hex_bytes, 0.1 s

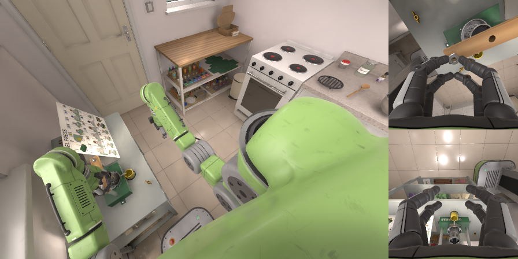R -166 613 445, 0 100 0, 61 0 -80, 49, tips 18 -33 147, 18 33 147, -18 33 147, -18 -33 147. L -389 628 157, -1 100 0, -19 0 98, 16, tips 18 17 147, 18 -15 147, -18 -6 144, -18 9 144. Base. Camera 850, 0 81 59, 100 0 0

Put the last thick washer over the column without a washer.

8008008008008008009BB80080080080080080080080080080080080080080880E800800800FDA800800800800800800800800800800800800800800800
